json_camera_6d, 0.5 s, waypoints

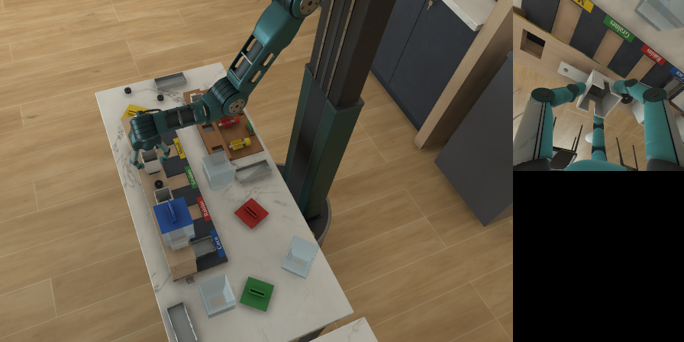R -342 -43 1377, -5 56 83, 40 77 -49, 51, tips 0 -30 152, 31 18 152, -30 18 152. Base. Camera 1347, 6 -55 -83
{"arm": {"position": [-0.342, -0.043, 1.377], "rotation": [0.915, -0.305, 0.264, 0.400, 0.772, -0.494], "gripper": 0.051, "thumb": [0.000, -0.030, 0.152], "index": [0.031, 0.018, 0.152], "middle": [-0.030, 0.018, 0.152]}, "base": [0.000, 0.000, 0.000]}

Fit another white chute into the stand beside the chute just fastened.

{"arm": {"position": [-0.341, -0.042, 1.381], "rotation": [0.915, -0.304, 0.264, 0.399, 0.772, -0.494], "gripper": 0.036, "thumb": [0.000, -0.017, 0.147], "index": [0.009, 0.010, 0.144], "middle": [-0.009, 0.011, 0.144]}, "base": [0.000, 0.000, -0.001]}
